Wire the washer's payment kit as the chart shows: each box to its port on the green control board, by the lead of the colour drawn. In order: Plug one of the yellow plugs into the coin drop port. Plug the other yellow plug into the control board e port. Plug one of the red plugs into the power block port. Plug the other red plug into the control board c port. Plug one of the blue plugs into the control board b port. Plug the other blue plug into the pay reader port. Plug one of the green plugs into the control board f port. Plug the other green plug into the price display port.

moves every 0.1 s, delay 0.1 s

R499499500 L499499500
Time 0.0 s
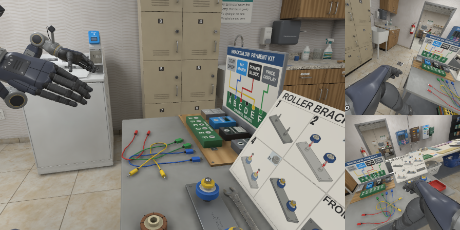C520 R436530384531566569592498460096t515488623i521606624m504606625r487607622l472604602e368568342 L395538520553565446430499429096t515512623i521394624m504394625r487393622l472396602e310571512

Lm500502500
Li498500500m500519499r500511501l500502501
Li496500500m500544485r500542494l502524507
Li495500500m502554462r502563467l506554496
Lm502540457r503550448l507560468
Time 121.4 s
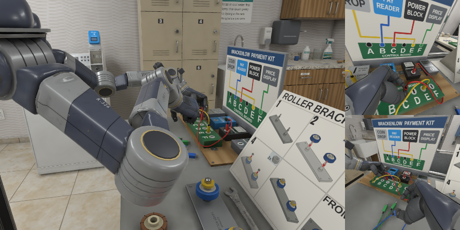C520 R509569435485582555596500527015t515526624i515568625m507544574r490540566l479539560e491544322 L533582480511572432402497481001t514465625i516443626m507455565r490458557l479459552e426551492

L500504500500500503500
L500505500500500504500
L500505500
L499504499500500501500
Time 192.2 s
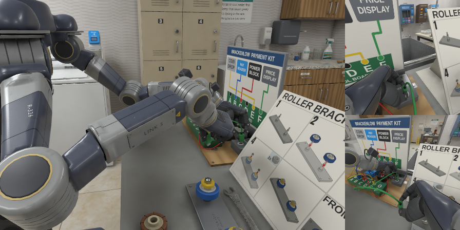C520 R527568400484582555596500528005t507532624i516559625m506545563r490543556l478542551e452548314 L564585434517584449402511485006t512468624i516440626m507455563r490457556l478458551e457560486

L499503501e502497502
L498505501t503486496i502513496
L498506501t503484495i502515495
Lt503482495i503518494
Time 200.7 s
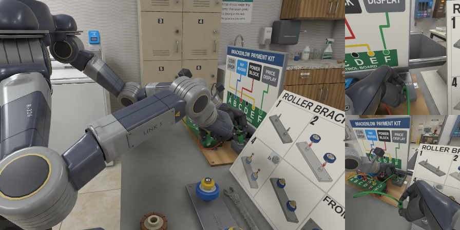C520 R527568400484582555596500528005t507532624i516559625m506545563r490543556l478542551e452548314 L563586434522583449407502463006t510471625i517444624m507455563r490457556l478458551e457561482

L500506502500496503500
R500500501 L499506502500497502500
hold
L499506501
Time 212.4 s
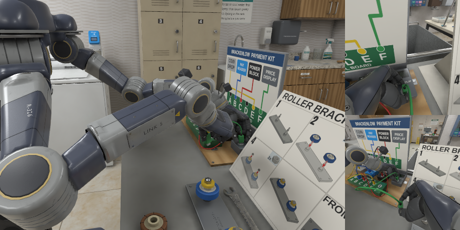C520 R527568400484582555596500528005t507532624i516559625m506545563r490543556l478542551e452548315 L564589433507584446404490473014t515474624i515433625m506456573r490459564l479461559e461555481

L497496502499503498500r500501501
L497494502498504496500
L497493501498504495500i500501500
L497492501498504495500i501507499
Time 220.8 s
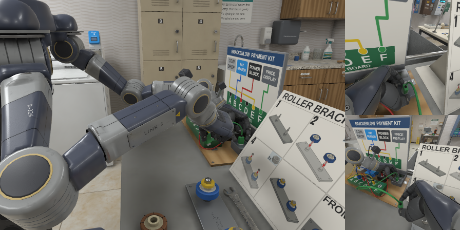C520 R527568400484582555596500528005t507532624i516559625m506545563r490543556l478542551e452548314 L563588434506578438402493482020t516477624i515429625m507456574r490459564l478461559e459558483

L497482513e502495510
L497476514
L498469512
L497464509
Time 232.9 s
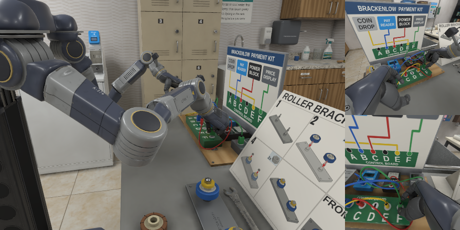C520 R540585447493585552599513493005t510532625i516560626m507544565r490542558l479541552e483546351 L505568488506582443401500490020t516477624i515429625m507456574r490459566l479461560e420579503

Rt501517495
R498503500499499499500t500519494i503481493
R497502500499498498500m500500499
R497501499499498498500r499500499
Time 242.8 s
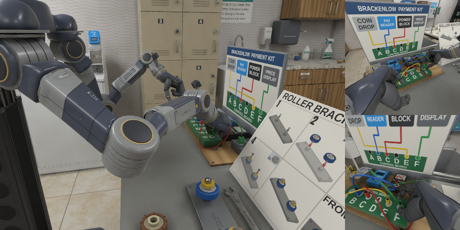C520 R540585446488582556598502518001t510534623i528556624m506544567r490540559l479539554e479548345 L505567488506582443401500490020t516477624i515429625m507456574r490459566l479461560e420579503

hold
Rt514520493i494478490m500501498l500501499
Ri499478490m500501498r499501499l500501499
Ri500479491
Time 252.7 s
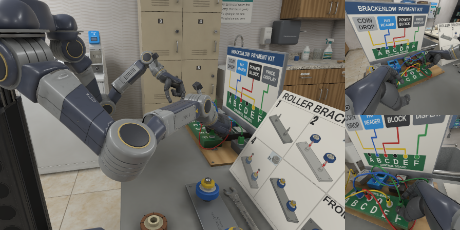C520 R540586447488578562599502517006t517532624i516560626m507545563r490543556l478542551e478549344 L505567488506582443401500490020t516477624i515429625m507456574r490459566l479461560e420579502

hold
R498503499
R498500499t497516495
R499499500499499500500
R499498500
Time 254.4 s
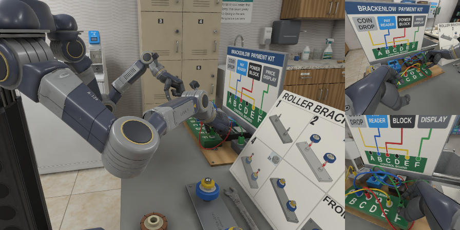C520 R540586447491582556598499517006t514532624i516560626m507545563r490543556l478542551e479548345 L505568488506582443401500490020t516477624i515429625m507456574r490459566l479461560e420579502

R498503499
R498504499
R499505499
hold
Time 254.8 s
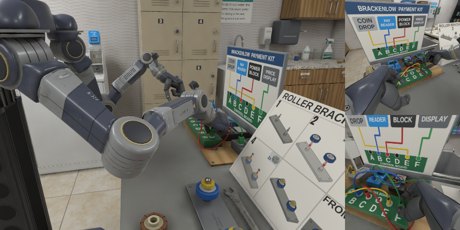C520 R539586447491582556598499517006t514532624i516560626m507545563r490543556l478542551e479548345 L505568488506582443401500490020t516477624i515429625m507456574r490459566l479461560e420579502

hold
R498504499499499501500t502518494i502482494
R499505499499498502500i503481493
R499505499499497503500t502519494
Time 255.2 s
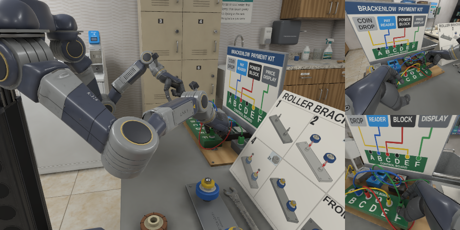C520 R540586447491582556598499518006t515532624i516560626m507545563r490543556l478542551e479548345 L505568488506582443401500490020t516477624i515429625m507456574r490459566l479461560e420579503

R499506499
R498506499499500501500e502498501
R498507499499502501500
hold
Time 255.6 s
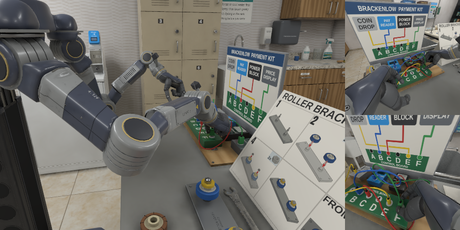C520 R540587447488582555598501520005t516532624i517560626m507545563r490543556l478542551e480547345 L505568488506582443401500490020t516477624i515429625m507456574r490459566l479461560e420579503

hold
hold
R498507499t501523491i503476490
R497508499t501525490i503474489
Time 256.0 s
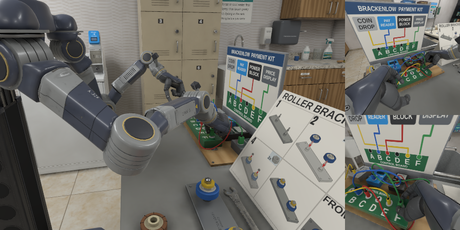C520 R540587447488582555598501518005t516532624i517560626m507545563r490543556l478542551e480547345 L505567488506582443401500490020t516477624i515429625m507456574r490459566l479461560e420579503

R497509498
R498510498
hold
hold
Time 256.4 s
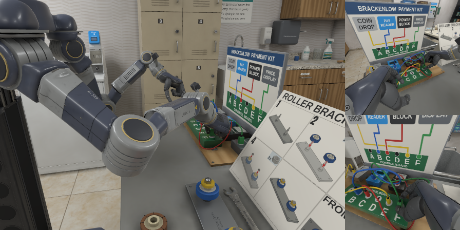C520 R540587447489582556598501518005t518533624i519560626m507545563r490543556l478542551e480548345 L505567488506582443401500490020t516477624i515429625m507456574r490459566l479461560e420579503

hold
R498509497501500501500t500526489i502473487
R498509496502500502500i502472487
R498510496502500502500t500526489
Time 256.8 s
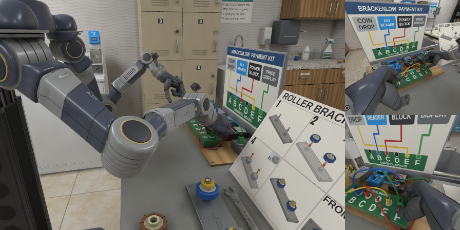C520 R540587446489581558598501518005t518533624i516561626m507545563r490543556l478542551e479548345 L505568488506582443401500490020t516477624i515429625m507456574r490459566l479461560e420579503

R497511497i505471487
R496512497
R497511497
hold
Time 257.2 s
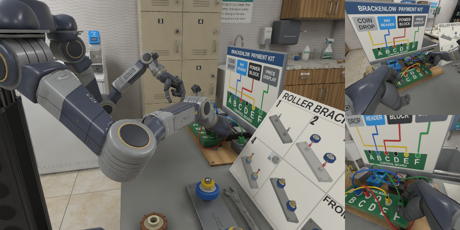C520 R540588446488580560598501518005t518533624i517561626m507545563r490543556l478542551e478550344 L505568488506582443401500490020t516477624i515429625m507456574r490459566l479461560e420579503

hold
L500500499
hold
R498510498
R498511498
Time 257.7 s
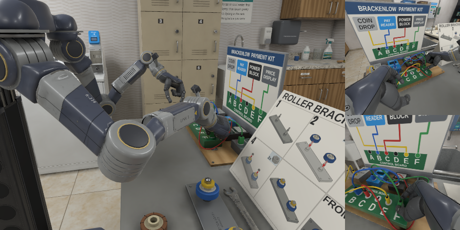C520 R540589446489579560598500518005t518533624i517561626m507545563r490543556l478542551e478550344 L505568488506582443401500490020t516477624i515429625m507456574r490459566l479461560e420579503

R497511498
hold
hold
R498506499t500524490i504473488
R499502500t499520493i503477491
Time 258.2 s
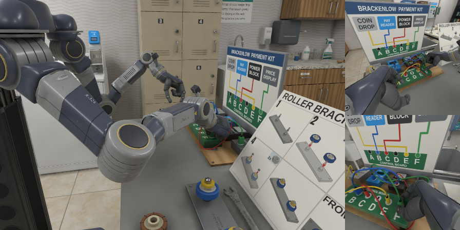C520 R540589446489579560598500518005t518533624i517561626m507545563r490543556l478542551e478550344 L505568488506582443401500490020t516477624i515429625m507456574r490459566l479461560e420579503

R499501499t499517494i503479492
Rt499516495i501482493
Rt499515496i498483494
Rt500514496i501484495
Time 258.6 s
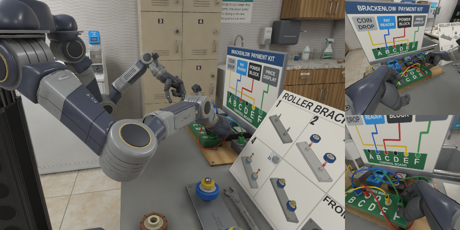C520 R540588446488580559598502518005t518532624i518561626m507545563r490543556l478542551e478549344 L505568487506582443401500490020t516477624i515429625m507456574r490459566l479461560e421579503

Rt501510497i501488496
Rt500503499i500496499
Rt500499500i500500499
Rt500498500i500502500
Rt500497500i500503500
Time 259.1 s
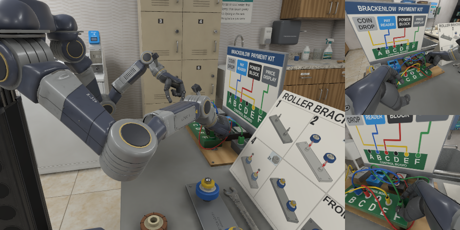C520 R540588446488580559598502518007t517531624i517562626m507545563r490543556l478542551e478549344 L505568488506582443401500490020t516477624i515429625m507456574r490459566l479461560e420579503

Rt500496500i500503500
Rt499493500i499508499m500499505r500499502l500498504
R499499500i499506499m500498507r500498506l500499503
Rt498497500m499498507r500499504l501498506
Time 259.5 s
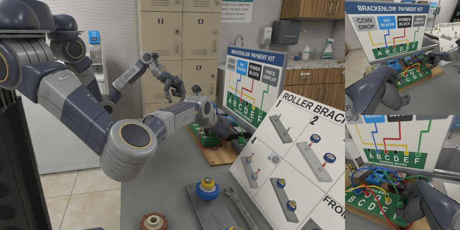C520 R540589446487580558598502518014t517527624i517567626m507545564r490542557l478541552e478550344 L505568488506582443401500490020t516477624i515429625m507456574r490459566l479461560e420579503

Ri499500500m499500506l501499504
Rr500500502l500500503
Rm500500502l500500502
Rm500500502r500500502
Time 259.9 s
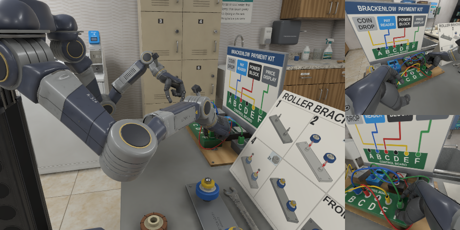C520 R540589446487580558598502518018t515524624i515571625m506544573r490541561l478539557e478550344 L505568488506582443401500490020t516477624i515429625m507456574r490459566l479461560e420579503

R499498500r500500502
R499497499r500500502l501500501
R499492498r500500502
R500487497e504491497
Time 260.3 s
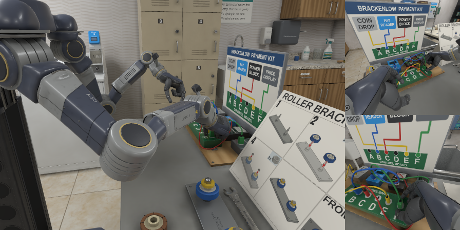C520 R540588446487580558598502518018t515524624i515570625m506543574r490541564l479539559e478549344 L505568488506582443401500490020t516477624i515429625m507456574r490459566l479461560e420579503

R500481495r500499501
R498477492r500499501
R495472489499500500500
R492469485498499500500
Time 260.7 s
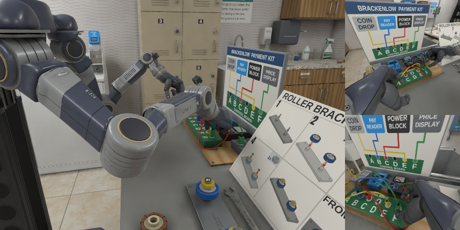C520 R539580443488580558598502518018t515524624i515570625m506543574r490540566l479539559e479546341 L505568488506582443401500490020t516477624i515429625m507456574r490459566l479461560e420579503

R488468480497499499500e499482482 L499498498
R483468476496498499500e496481477 L499496494501501500500
R476472470496496499500e490484473 L500492485503503500500
R470478464495493498500e483488468 L500488476505504500500
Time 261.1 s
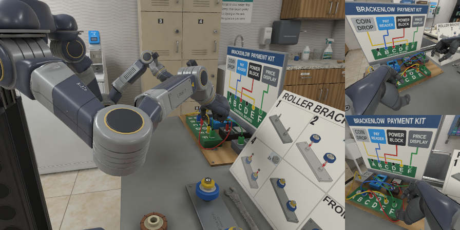C520 R534566434488583554598502520018t515524624i515570625m506543574r490540566l479539559e478539334 L505567486505582444400500491020t516477624i515429625m507456574r490459566l479461560e421579503

R466483461495491498500e477490466 L500484469506504500500
R466487462495490498500 L500482467507504500500
R473491470496492498500 L501485474505504500500
R482494481497494499500 L500491483503503501500
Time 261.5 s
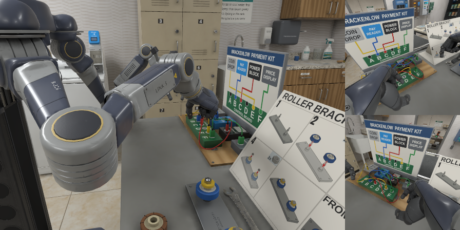C520 R519559418485588546595500532018t515524624i515570625m506543574r490540566l479539559e468534319 L505560473502587451400501497020t516477624i515429625m507456574r490459566l479461560e427576504

R491497492 L500496493
R497499498
hold
hold
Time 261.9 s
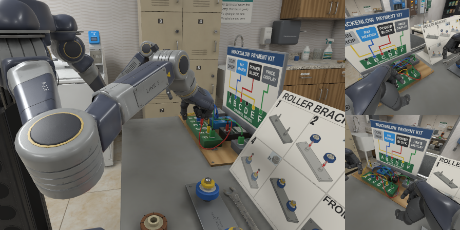C520 R516558414483588544594500535018t515524624i515570625m506543574r490540566l479539559e463534315 L506559470500588453400500499020t516477624i515429625m507456574r490459566l479461560e431574505

hold
hold
hold
hold
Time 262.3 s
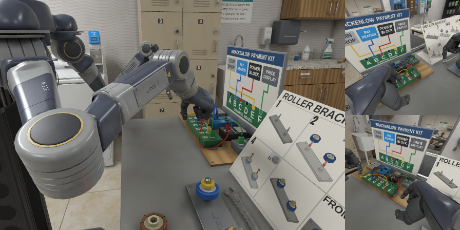C520 R516558414483588544594500535018t515524624i515570625m506543574r490540566l479539559e464534315 L506559470500588453400500499020t516477624i515429625m507456574r490459566l479461560e431574505

hold
hold
hold
hold
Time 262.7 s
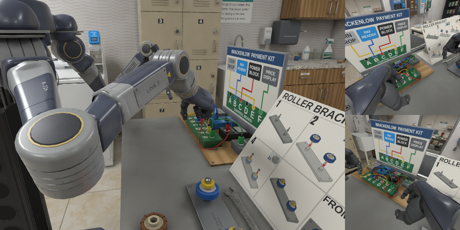C520 R516558414483588544594500535018t515524624i515570625m506543574r490540566l479539559e464534315 L506559470500588453400500499020t516477624i515429625m507456574r490459566l479461560e431574505

done
